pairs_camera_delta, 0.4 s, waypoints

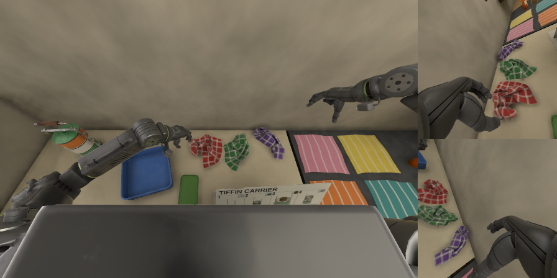R 414 -101 510, 11 55 83, -47 -71 52, 81, tips 13 -11 103, 20 89 104, 5 90 105, -8 34 55, -18 32 50. L -111 17 612, 0 50 87, -71 61 -35, 36, tips 12 -15 105, 20 -64 106, 5 -64 105, -8 -34 56, -18 -33 50. Base. Head 0 60. Camera 1580, 0 -50 -87

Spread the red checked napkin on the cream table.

R: position x=-154 y=-36 z=+118 rotation rx=-1.3 ry=-14.1 rz=-22.2 thumb thumb_x=+0 thumb_y=+0 thumb_z=+0 index index_x=+0 index_y=+0 index_z=+0 middle middle_x=+0 middle_y=+0 middle_z=+0 ring ring_x=+0 ring_y=+0 ring_z=+0 little little_x=+0 little_y=+0 little_z=+0 | L: position x=+0 y=+0 z=+0 rotation rx=+0.0 ry=+0.1 rz=+0.0 grip=+1 thumb thumb_x=+0 thumb_y=-1 thumb_z=+0 index index_x=+0 index_y=+0 index_z=+0 middle middle_x=+0 middle_y=+0 middle_z=+0 little little_x=+0 little_y=+0 little_z=+0 | base forward=+0 left=+0 turn_left=+0.0 | head pan=+0.1 tilt=+0.0
